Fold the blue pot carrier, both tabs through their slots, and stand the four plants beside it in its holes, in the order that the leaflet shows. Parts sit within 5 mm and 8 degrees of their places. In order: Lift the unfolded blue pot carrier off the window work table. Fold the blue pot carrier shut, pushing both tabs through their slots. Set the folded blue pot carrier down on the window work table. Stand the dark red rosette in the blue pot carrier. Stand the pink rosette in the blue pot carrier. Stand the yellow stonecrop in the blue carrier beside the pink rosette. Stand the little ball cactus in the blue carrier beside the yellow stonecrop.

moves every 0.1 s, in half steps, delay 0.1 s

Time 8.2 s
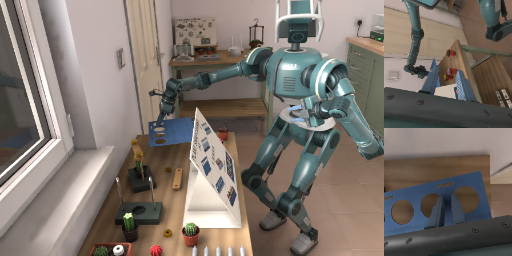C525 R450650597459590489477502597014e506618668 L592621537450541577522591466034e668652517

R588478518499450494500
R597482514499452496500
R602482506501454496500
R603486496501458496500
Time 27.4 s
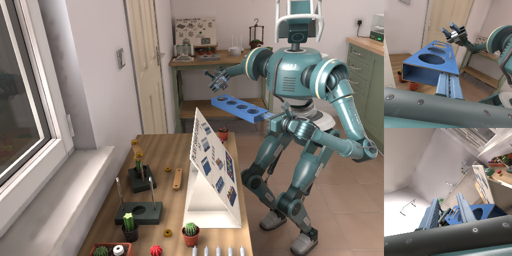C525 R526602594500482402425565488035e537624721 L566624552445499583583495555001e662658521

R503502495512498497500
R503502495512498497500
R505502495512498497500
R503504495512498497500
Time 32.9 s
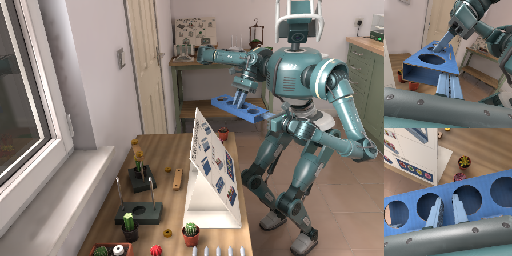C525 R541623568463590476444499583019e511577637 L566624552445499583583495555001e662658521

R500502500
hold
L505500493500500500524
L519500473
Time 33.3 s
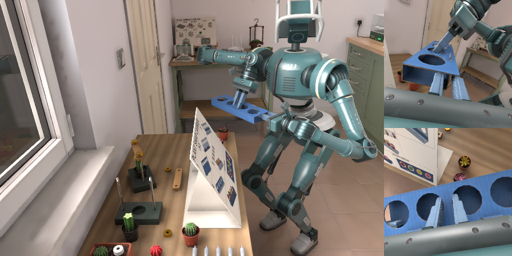C525 R541623567463590476444499583019e511578636 L566624552445499584583495555020e662658521

L534500452
L547500432
R493502504 L543500427497496497535
R472508510500498500500 L521498444491488488500
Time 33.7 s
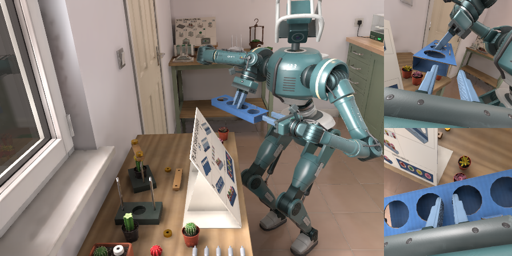C525 R541623567463590476444499583019e511578637 L574624540444500583583495556044e669654519

R445518520 L499496467487480478500
R423524531498496500500 L487496480484476473500
R412524538498492500500 L482496483481474469500
R409522542500492502500 L480494484481472469500
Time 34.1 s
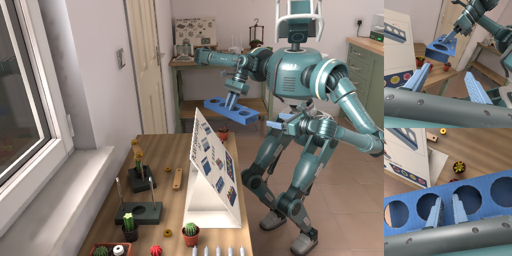C525 R530626571463589475442500582019e507582647 L574623533435515575574489567075e673647515

R407522543500492502500 L482496483481472469500
R409520540500492500500 L484496483483474471500
R406520539500492500500 L484496485483474471500
R406524537500492500500e505518571 L484494485481472469500e497408460
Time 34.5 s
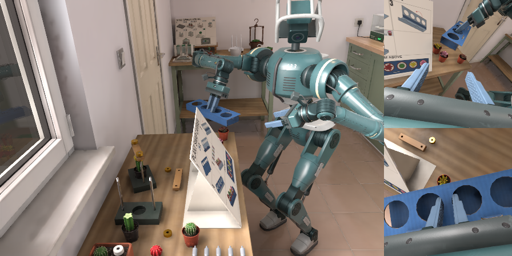C525 R509631581464589472437499578019e504588667 L570623529428541556555485582075e677632505

R407528533498494500500 L486494485481472469500e482424465
R408530528498496502500 L488496482483474471500e459470472
R407532524500496502500 L490496482483474471500e435500475
R408536518500496500500 L488494484483474471500
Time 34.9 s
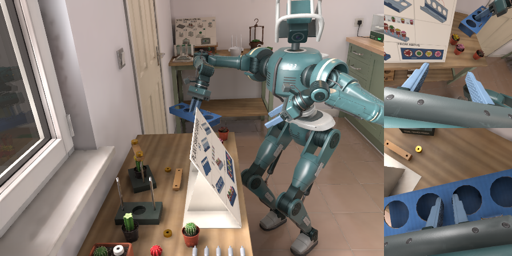C525 R486638589465589469433500575019e506594681 L567622525432567531531487594075e669618496

R407542514500496500500 L488492484483472471500
R408546510 L488492484484474473500
R412550501498498502500 L491492486484478475500e425484484
R418558489 L495494489488484482500
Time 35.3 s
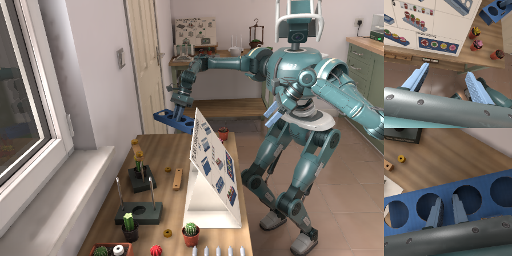C525 R465647592466589469432500573019e506599680 L564620522444583509510496599075e651616492

R428564481 L497496495494492489500
R453566482
R477568487
R494562493 L502500500
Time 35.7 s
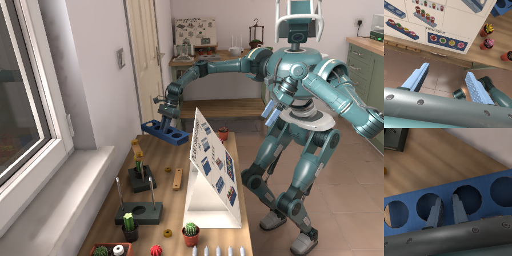C525 R452660589466588468431500573019e505604674 L564620520450587502504500600075e646615492

R502554498e500516490
R502540498
R502526498500500500515
R502512500
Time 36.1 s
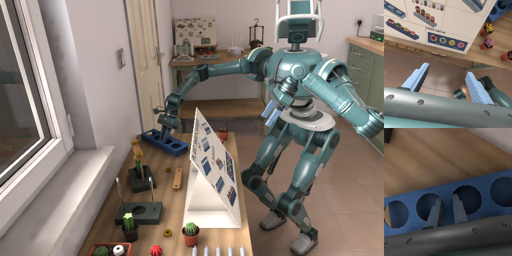C525 R451673588465588468431499573019e505609671 L564620520450587502504500600075e647615492

hold
R500500500
R502496502
R508478508
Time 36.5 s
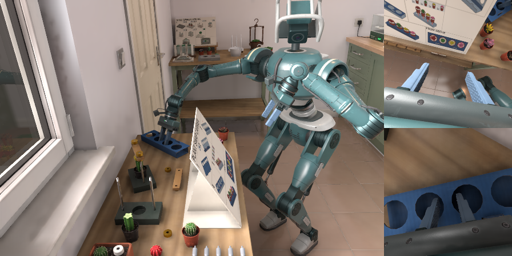C525 R451674589465588468431499573034e505609671 L564620520450587502504500600075e647615492

R516456515
R523446520
R531448520500502500540
R549462516502506500540
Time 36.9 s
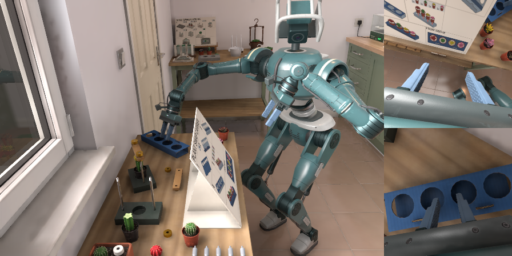C525 R455664592465588468432499573035e505604678 L564620520450587502504500600075e647615492

R566478512502508502535
R582490509502512502500
R594494508502514502500
R598494507502516502500e501494506
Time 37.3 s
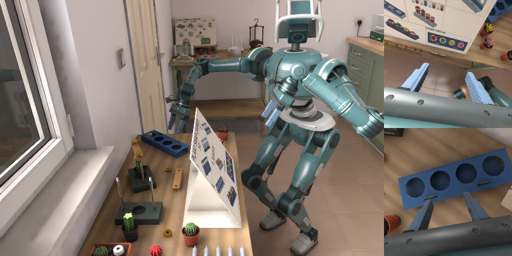C525 R468660594462588471436498577067e506603683 L564620520450587502504500600075e647615492

R597494505500520500500e499494494
R599490503497524497500e497498484
R599488505497530495500e494498473
R597486512497538495500
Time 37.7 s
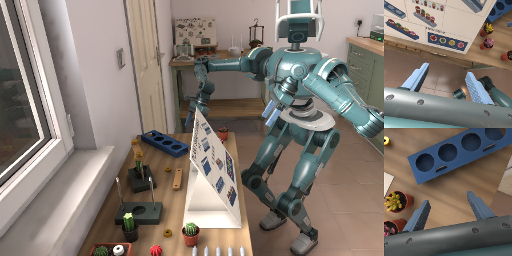C525 R493658596459588478451498587075e506602681 L564620520450587502504500600075e647615492

R596486516499544494500 L500498500500498500500
R596488520501540496500
R598492519502532498500
R598496516500524498500e494500436
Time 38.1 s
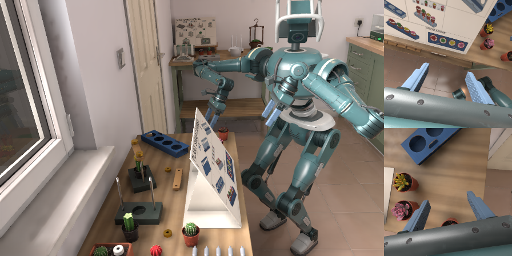C525 R512655599457589489475500597075e504602673 L564620520450587502503500600075e647615492

R591498513500516498500e497482431
R568500510502510498500e499468439
R544502507502506500500e500472455
R521500502e501482477
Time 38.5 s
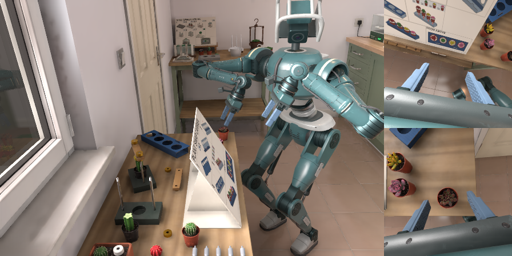C525 R532655602456590495489500599075e504598657 L564620520450587502503500600075e647615492

R506500501
hold
hold
R492520493
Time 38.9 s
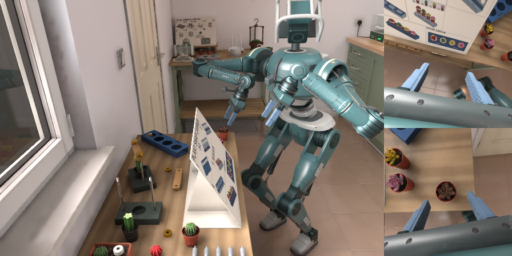C525 R534655602456590496490500599075e504597656 L564620520450587502503500600075e647615492

R483540489
R477550491
R478550494
R481542496
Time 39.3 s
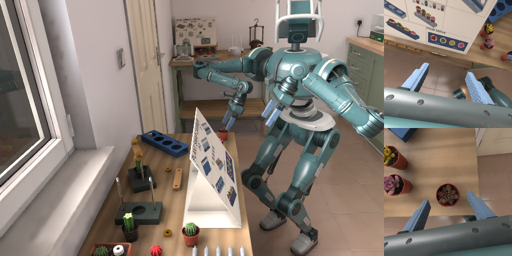C525 R531662601456590496490500599075e504601657 L564620520450587502503500600075e647615492

R485530499
R492516500
R498504500500500498500
hold
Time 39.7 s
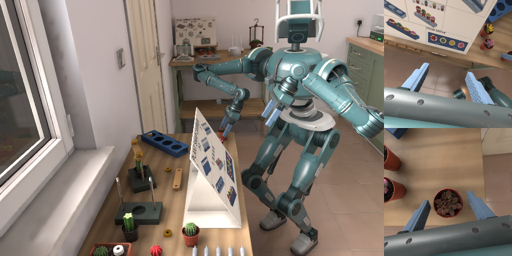C525 R527669600456590496490500599075e504604659 L564620520450587502503500600075e647615492

R500500500500500500477
hold
hold
hold
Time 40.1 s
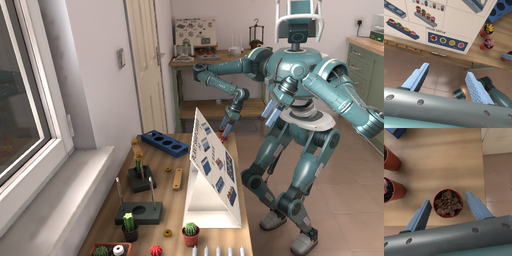C525 R527669600456590496490500599066e504604659 L564620520450587502503500600075e647615492

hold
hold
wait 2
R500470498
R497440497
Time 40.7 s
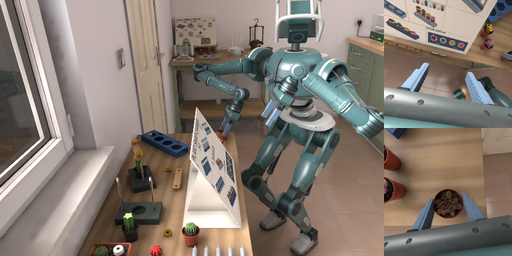C525 R527668600456590496490499599054e504603659 L564620520450587502503500600075e647615492

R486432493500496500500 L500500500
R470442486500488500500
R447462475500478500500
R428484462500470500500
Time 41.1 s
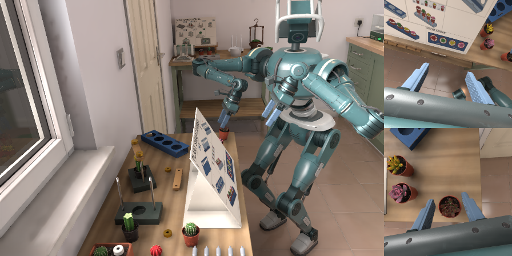C525 R524656598457590494485500599054e504597662 L564620520450587502503500600075e646615492

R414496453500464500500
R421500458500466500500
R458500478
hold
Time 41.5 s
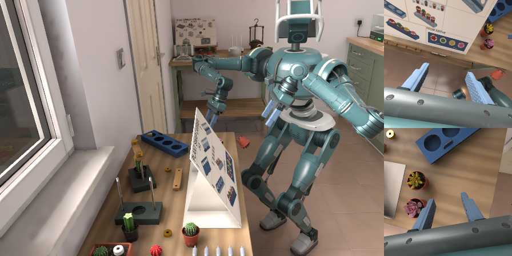C525 R506653589460590483461500592052e504595669 L564620520450587502503500600075e646615492

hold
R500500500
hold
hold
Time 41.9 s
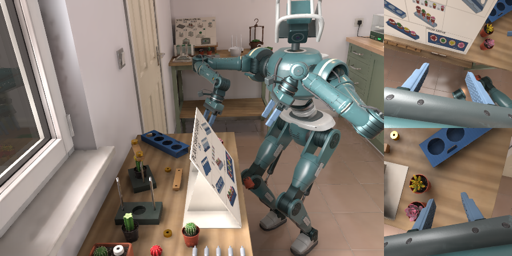C525 R506653589460590482460500592052e504595669 L564620520450587502503500600075e646615492

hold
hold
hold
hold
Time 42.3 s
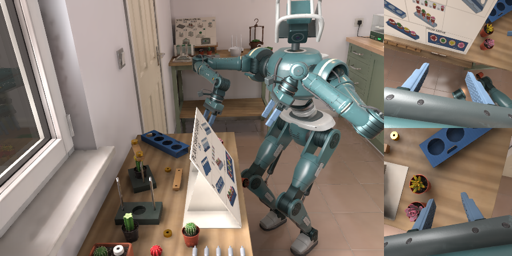C525 R506653589460590482460500592052e504595669 L564620520450587502503500600075e646615492

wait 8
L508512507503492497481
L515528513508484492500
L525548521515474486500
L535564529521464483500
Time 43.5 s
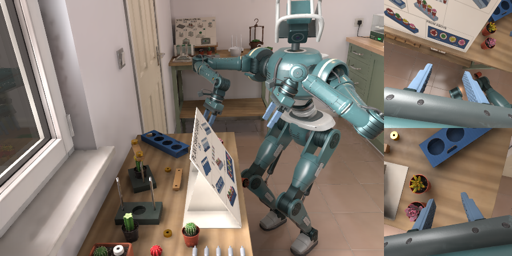C525 R506653589460590482460500592052e504595669 L567626523455589502491493599056e648616492

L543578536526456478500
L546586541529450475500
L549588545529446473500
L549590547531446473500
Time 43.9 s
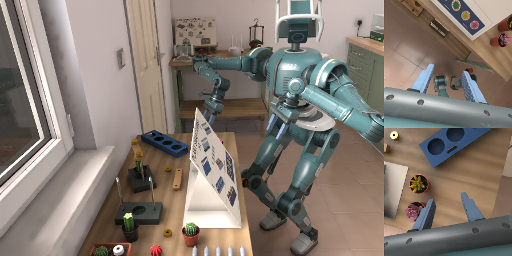C525 R506653589460590482460500592052e504595669 L576642531468594506458480589056e652620493

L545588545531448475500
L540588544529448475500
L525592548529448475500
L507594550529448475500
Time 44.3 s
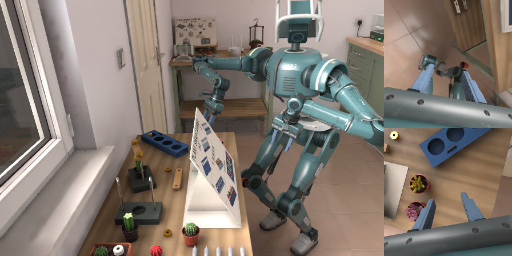C525 R506653589460590482460500592052e504595669 L585664542483596520420475554056e659628497

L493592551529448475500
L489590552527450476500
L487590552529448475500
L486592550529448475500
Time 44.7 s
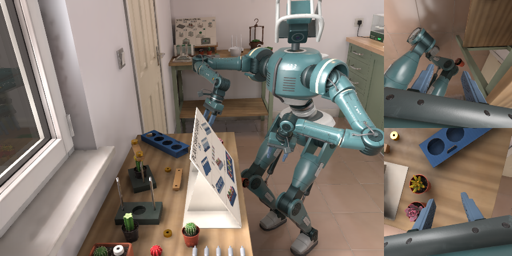C525 R506653589460590482461500592052e504595669 L583682552490593535403483519056e657638502

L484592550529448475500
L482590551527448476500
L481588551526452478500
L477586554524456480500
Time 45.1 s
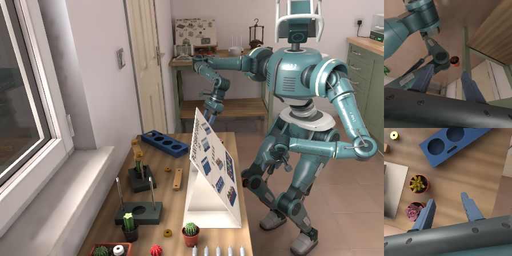C525 R506653589460590482460500592052e504595669 L580702564491585551403503477056e656650511

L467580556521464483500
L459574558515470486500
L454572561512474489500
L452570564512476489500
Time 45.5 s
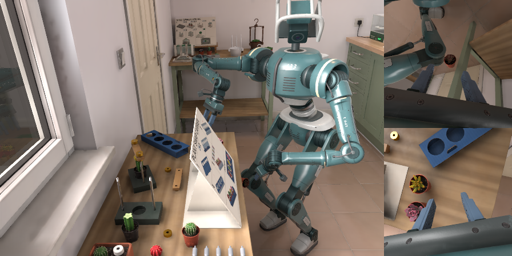C525 R506653589460590482460500592052e504595669 L570722578485578561415521453056e650664526

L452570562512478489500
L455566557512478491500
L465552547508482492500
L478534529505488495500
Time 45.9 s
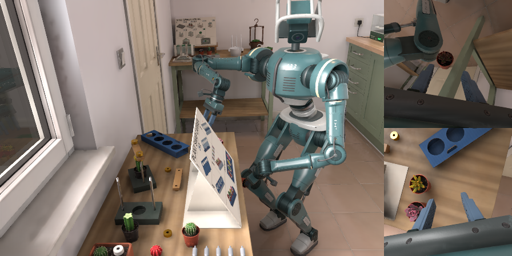C525 R506653589460590483460500592052e504595669 L562735590482573565424532443056e642670537

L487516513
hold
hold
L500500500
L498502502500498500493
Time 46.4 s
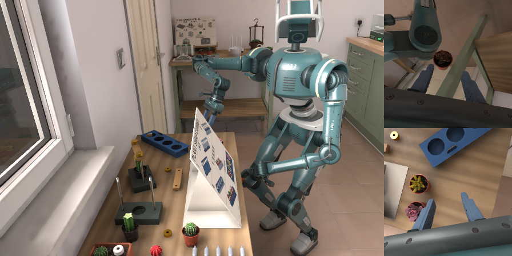C525 R506653589460590482460500592052e504595669 L559738593480573566427534441056e639672541

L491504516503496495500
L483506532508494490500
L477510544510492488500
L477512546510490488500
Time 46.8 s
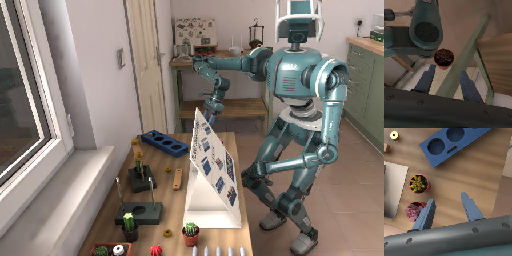C525 R506653589460590482460500592052e504595669 L556739598482571568431540440049e634673546

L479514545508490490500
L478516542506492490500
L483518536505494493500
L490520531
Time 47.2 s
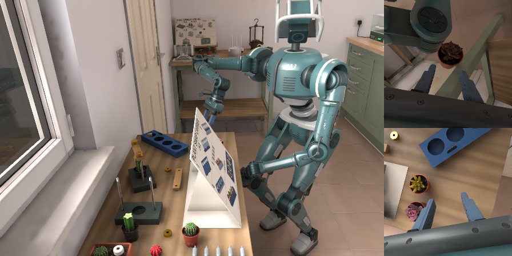C525 R506653589460590483461500592052e504595669 L552742607483569571438548438049e627673554

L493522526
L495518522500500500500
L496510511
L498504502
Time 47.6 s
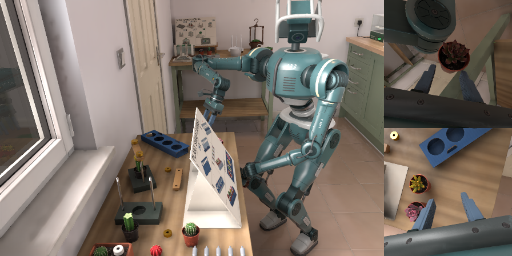C525 R506653589460590482460500592052e504595669 L550746612483568571439549438049e624673558

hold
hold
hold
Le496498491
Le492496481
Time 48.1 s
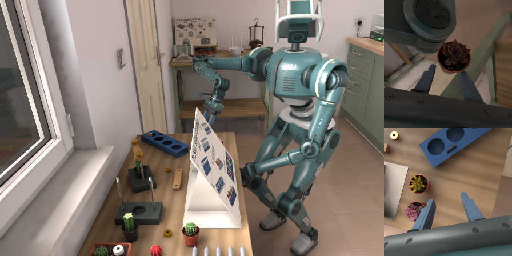C525 R506653589460590482460500592052e504595669 L550747613482568571439549438049e623673557

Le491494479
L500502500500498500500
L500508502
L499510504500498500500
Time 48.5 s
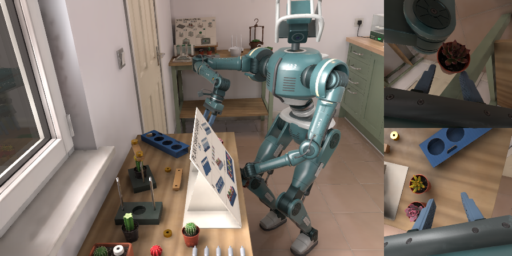C525 R506653589460590482460500592052e504595669 L550747613482568571439549437049e622672555

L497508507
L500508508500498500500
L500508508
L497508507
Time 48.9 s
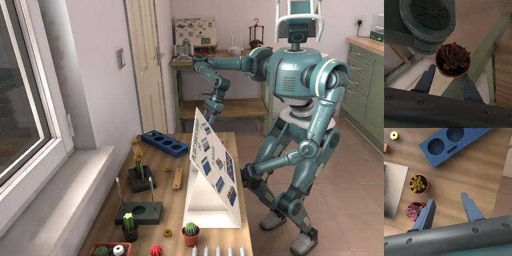C525 R506653589460590482460500592052e504595669 L550749614481568571440549437049e621672557

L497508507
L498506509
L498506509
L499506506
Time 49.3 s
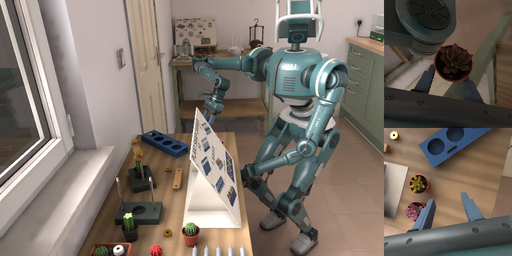C525 R506653589460590482460500592052e504595669 L549751616481568571441549436049e620672559

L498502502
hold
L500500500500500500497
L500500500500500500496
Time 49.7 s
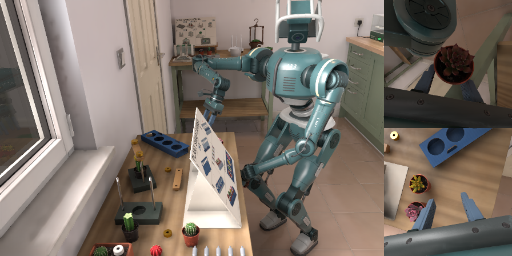C525 R506653589460590482460500592052e504595669 L549751616481568571440549436049e619672560

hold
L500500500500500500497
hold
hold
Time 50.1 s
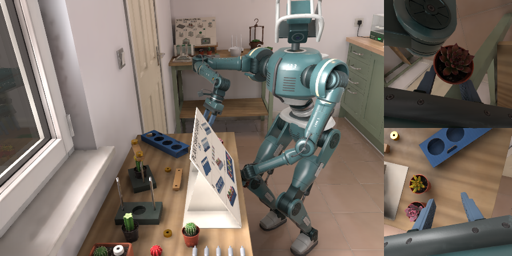C525 R506653589460590482460500592052e504595669 L549751616481568571440549436043e619672560

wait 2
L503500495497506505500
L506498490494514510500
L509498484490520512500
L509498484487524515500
